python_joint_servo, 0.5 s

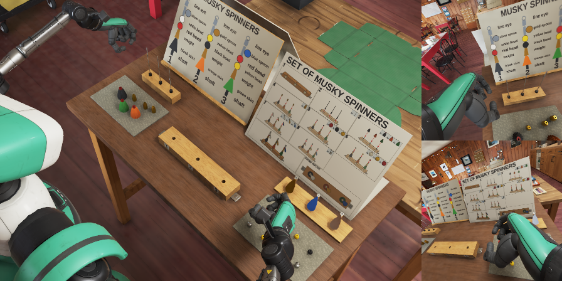R joints 61 88 -77 110 -44 17 -173, 490 -264 155, 12 81 -58, 99 -15 1, 11, tips 18 28 106, 18 65 107, 6 43 74, -10 40 66, -22 39 60. L joints 47 58 -27 72 74 -62 16, 604 432 147, 7 -37 -93, -98 -20 1, 10, tips 17 -29 106, 18 -64 108, 6 -44 74, -9 -40 65, -21 -39 59. Torso joints 312. Base. Camera -10 -590 1181, 42 43 -80, 72 -69 1
right.servo_j([1.072, 1.535, -1.350, 1.925, -0.774, 0.295, -3.019])
right.gripper.move(0.011)
right.move_thumb(0.018, 0.028, 0.106)
right.move_index(0.018, 0.065, 0.107)
right.move_middle(0.006, 0.043, 0.074)
right.move_ring(-0.010, 0.040, 0.066)
right.move_little(-0.022, 0.039, 0.060)
left.servo_j([0.828, 1.008, -0.478, 1.256, 1.293, -1.076, 0.271])
left.gripper.move(0.010)
left.move_thumb(0.017, -0.029, 0.106)
left.move_index(0.018, -0.064, 0.108)
left.move_middle(0.006, -0.044, 0.074)
left.move_ring(-0.009, -0.040, 0.065)
left.move_little(-0.021, -0.039, 0.059)
torso.move(0.312)
base.move(0.000, 0.000, 0.000)

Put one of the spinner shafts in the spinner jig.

right.servo_j([1.072, 1.536, -1.350, 1.927, -0.773, 0.295, -3.019])
right.move_index(0.018, 0.064, 0.108)
right.move_middle(0.006, 0.043, 0.075)
right.move_ring(-0.010, 0.040, 0.067)
right.move_little(-0.021, 0.039, 0.060)
left.servo_j([0.843, 0.811, -0.546, 1.056, 1.192, -0.929, 0.205])
left.move_index(0.017, -0.064, 0.107)
left.move_middle(0.006, -0.044, 0.075)
